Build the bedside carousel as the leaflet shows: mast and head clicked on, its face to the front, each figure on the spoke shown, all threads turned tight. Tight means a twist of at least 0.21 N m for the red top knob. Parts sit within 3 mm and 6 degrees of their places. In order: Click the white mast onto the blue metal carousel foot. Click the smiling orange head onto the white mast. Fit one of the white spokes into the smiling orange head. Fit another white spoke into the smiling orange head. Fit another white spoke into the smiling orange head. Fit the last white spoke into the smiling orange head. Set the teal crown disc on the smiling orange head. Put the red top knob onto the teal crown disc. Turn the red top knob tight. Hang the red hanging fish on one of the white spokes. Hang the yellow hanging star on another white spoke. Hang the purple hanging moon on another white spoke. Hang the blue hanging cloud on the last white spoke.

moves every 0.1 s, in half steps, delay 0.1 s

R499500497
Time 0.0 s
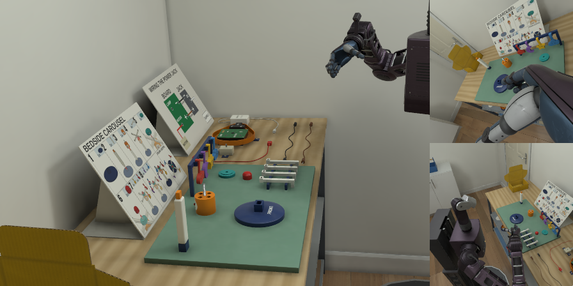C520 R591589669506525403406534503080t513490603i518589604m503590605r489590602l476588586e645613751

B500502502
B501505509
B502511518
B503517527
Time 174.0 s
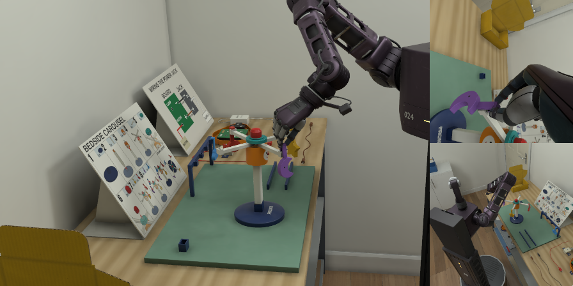C520 R533614570474590534417498444001t512529605i513550606m505537557r492534551l482534546e556535624

R502498497499502502500
R504498498499504502500
Rt502505498
R501500498502504501500
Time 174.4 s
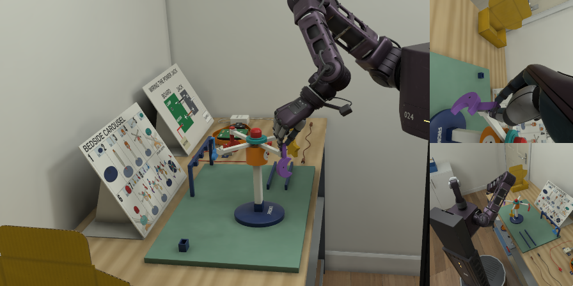C520 R533614569474590534416496446001t512529605i513550606m505537557r492534551l482534546e556535623

hold
R501498498501504503500
hold
R501498498501504503500
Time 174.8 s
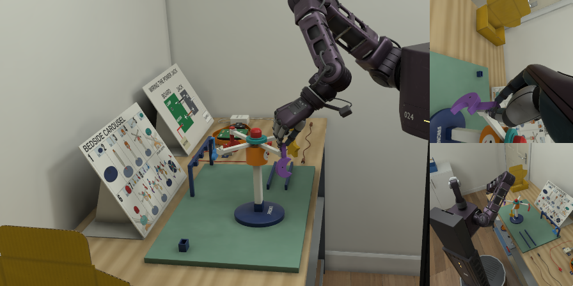C520 R532614569474590535415495448001t514529604i513550606m505537557r492534551l482534546e556535621

R501502498
R501506498
R503508499
R503510499
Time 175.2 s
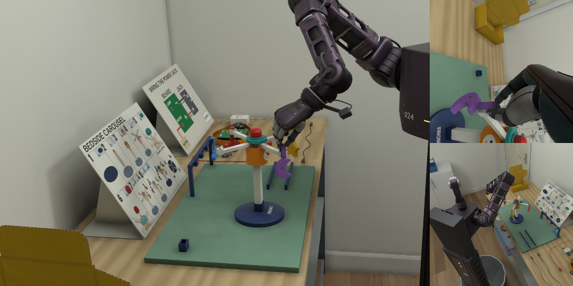C520 R532614569473590536414495449001t514529604i513550606m505537557r492534551l482534546e556535620

R503510499
R504510501500498500500t499505499i500494498
R503508502500496500500
R503504502500496500500
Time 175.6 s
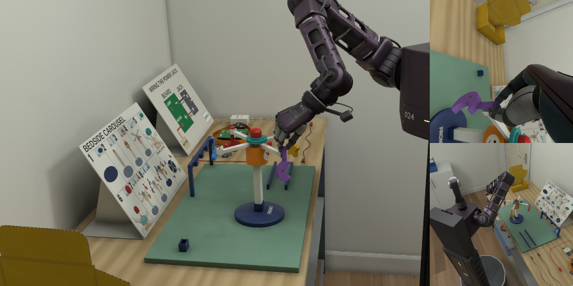C520 R533616569473590536415495448002t513529604i513550606m505537557r492534551l482534546e556536619

hold
hold
hold
hold
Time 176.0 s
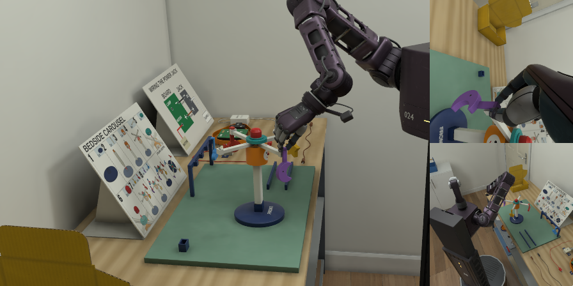C520 R533617570473590535415495447002t513529605i513550606m505537557r492534551l482534546e555536620

hold
R503500499
hold
R504500501
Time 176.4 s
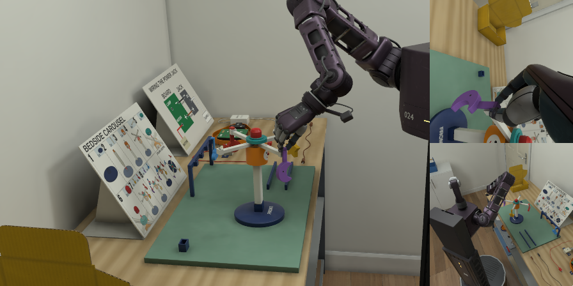C520 R533617570473590535415495447002t513529605i513550606m505537557r492534551l482534546e555536620

hold
hold
hold
R501500498t500503499i500497499
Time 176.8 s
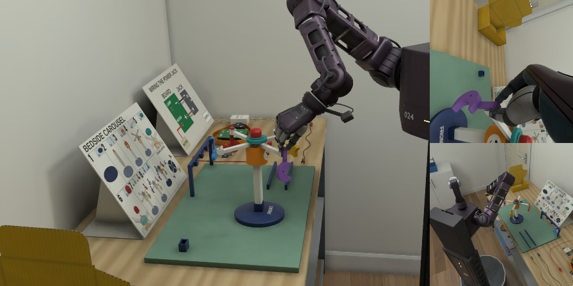C520 R533617570473590535415495447001t512529605i513550606m505537557r492534551l482534546e555536620

R501502498t501500500i500499500
Rt500498500i500502500
Rt500496500i500504500
Rt500490500i500510500m500500501r500500501l500500501
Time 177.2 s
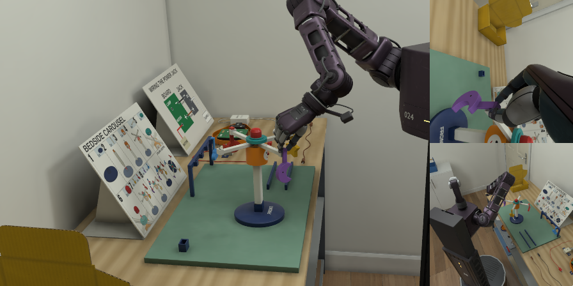C520 R533617570473590535415495447004t513527605i513551606m505537557r492534551l482534546e555537620

Rt500492500i500508500m500499503r500500502
Rm500500504r500499503l500500502
Rt500499500i500501500m500500504
R505490496m500500502
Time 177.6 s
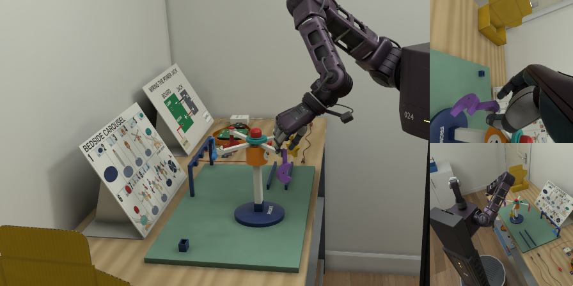C520 R533617570473590535415495447016t513519605i513560606m505536560r492534553l482534548e555537620

R511472491m500500501r500500502l500500501
R515454488500498500500m500500501l500500501
R516440498500496500500l500500501e526466522
R509440526502492501500l500499501e523466552
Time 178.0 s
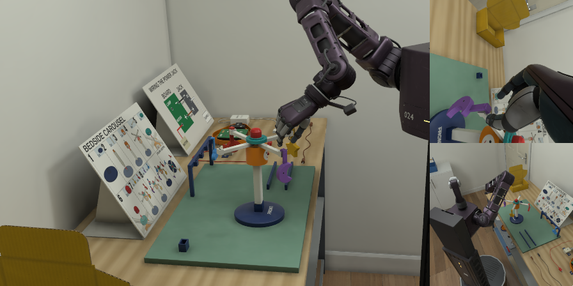C520 R535611568473590535416495446016t513519605i513560606m505536562r492533555l482534549e557534621

R498450564503490499500l500499501e515476589
R486466596504486501500
R477482617503484502500
R471496625503480502500e497550669
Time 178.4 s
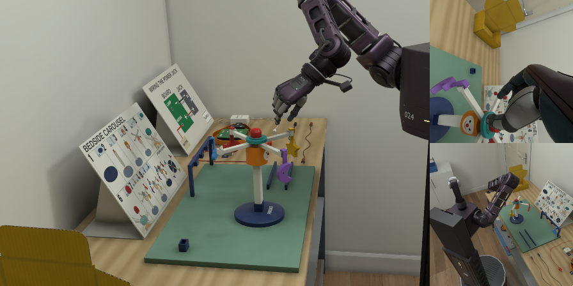C520 R533601583469589534421495439016t513519605i513560606m505536562r492534556l482533550e561529638

R471506625504478501500e493598683
R470514624506478502500e500640686
R465518624506478502500e519676672
R465522621505476503500e545696644
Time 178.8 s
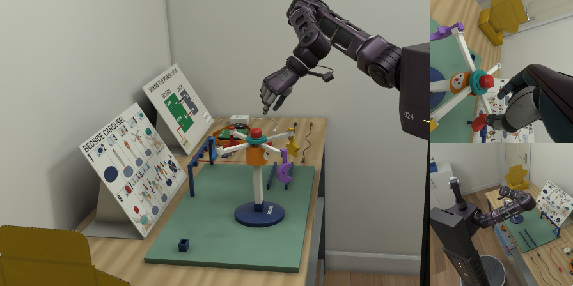C520 R527603609463588530431496427016t513519605i513560606m505536562r492534556l482533550e561548675

R463526622507476504500e571692617
R463530622507476504500e587664582
R462532621507476504500e593632555
R460536620507476504500
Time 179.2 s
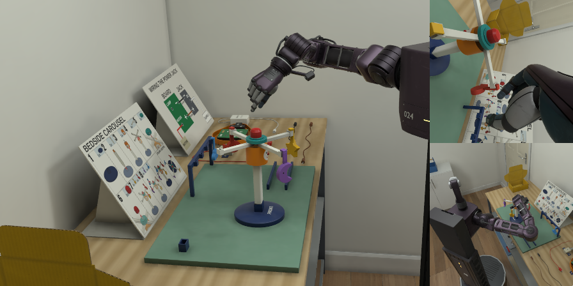C520 R519608635456586525446497416016t513519605i513560606m505536562r492534556l482533550e574586700

R457538618507476504500
R454542616505476503500
R453546613505476503500e540538505
R451552609504478505500e522530500
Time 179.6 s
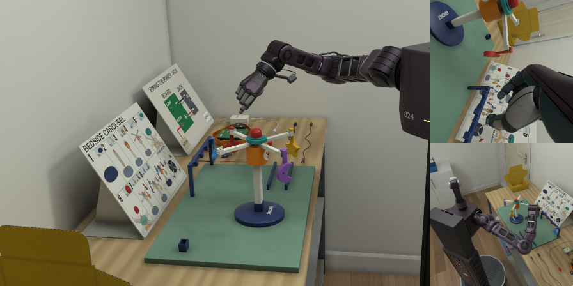C520 R510617659450585520461498408016t513519605i513560606m505536562r492534556l482533550e590602705

R448558602504480505500e502516497
R444562590504484505500e486500496
R441568576505486503500e470492492
R448566552505490503500
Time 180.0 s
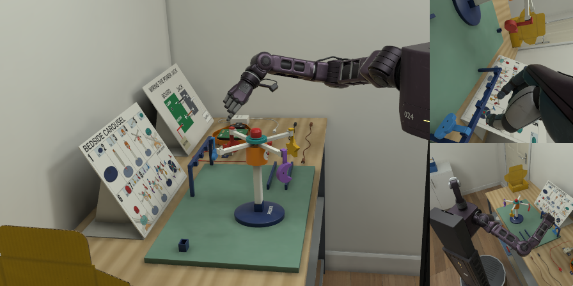C520 R499629680446583514474499404016t513519605i513560606m505536562r492534556l482533550e592605705

R459554528503494502500
R473536511
hold
hold
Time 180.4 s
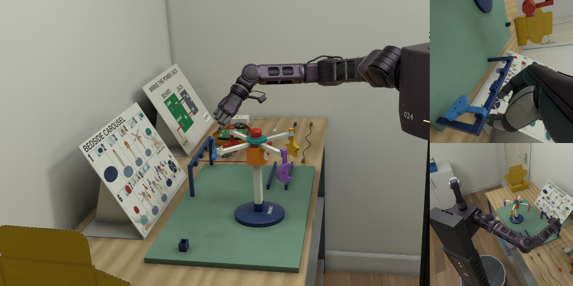C520 R492640687445582512478500403016t513519605i513560606m505536562r492534556l482533550e585603703

hold
hold
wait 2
R501500496
hold
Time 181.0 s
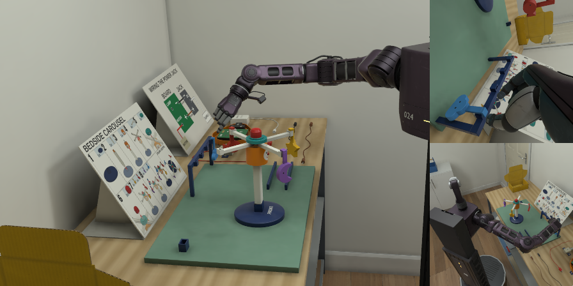C520 R492640686444582513478500403016t513519605i513560606m505536562r492534556l482533550e585603703

hold
hold
R491512499e491482499
R483524500500498500500e482476495
R481528504e476470493
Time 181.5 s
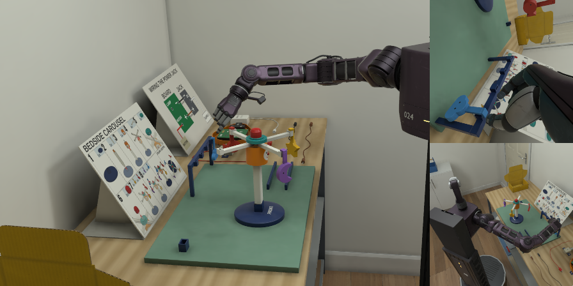C520 R491640686444582513478500403016t513519605i513560606m505536562r492534556l482533550e584601703

R483526503t500506500i500493500e476458493
R486524503e470452492
R487520501t500506500i500493500e470460487
R491510499t500505500i500492500
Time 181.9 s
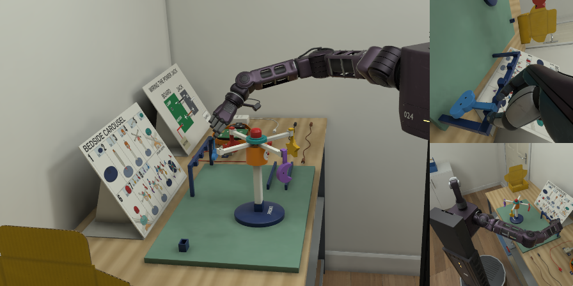C520 R487647687444582512478500402009t513524605i513555606m505536562r492534556l482533550e578593702

Rt500505500i501493500
Rt500505500i500498499
Rt500504498i501492497
Rt500508497i501488496m500500498r500500498l500501498
